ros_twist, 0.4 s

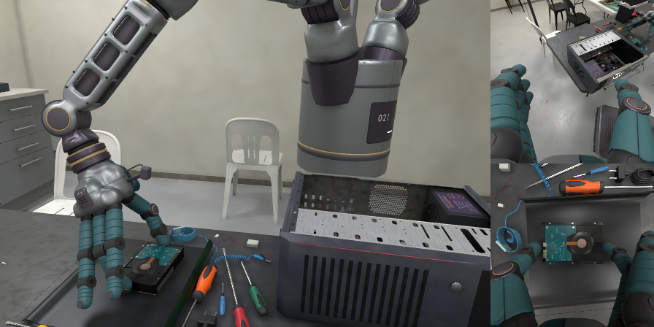R 163 -873 35, 36 28 -89, 66 -75 3, 149, tips 0 -91 233, 37 156 214, 0 86 236, -37 156 214. L 621 -4 386, 20 -82 -54, -97 -23 -1, 202, tips 0 120 232, 37 -117 234, 0 -117 234, -37 -117 234. Camera 852 -1088 489, -77 56 -31, 58 81 2

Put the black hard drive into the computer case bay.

right_twist: {linear: {x: 0.001, y: 0.001, z: -0.006}, angular: {x: 0.00, y: 0.00, z: 0.00}}
right_gripper: {position: 0.149}
right_thumb: {thumb_x: 0.000, thumb_y: 0.035, thumb_z: -0.001}
right_index: {index_x: 0.000, index_y: -0.001, index_z: 0.002}
right_middle: {middle_x: 0.000, middle_y: -0.004, middle_z: -0.002}
right_ring: {ring_x: 0.000, ring_y: -0.001, ring_z: -0.001}
left_twist: {linear: {x: 0.000, y: 0.000, z: 0.000}, angular: {x: 0.00, y: 0.00, z: 0.00}}
left_gripper: {position: 0.202}
left_thumb: {thumb_x: 0.000, thumb_y: 0.000, thumb_z: 0.000}
left_index: {index_x: 0.000, index_y: 0.000, index_z: 0.000}
left_middle: {middle_x: 0.000, middle_y: 0.000, middle_z: 0.000}
left_ring: {ring_x: 0.000, ring_y: 0.000, ring_z: 0.000}
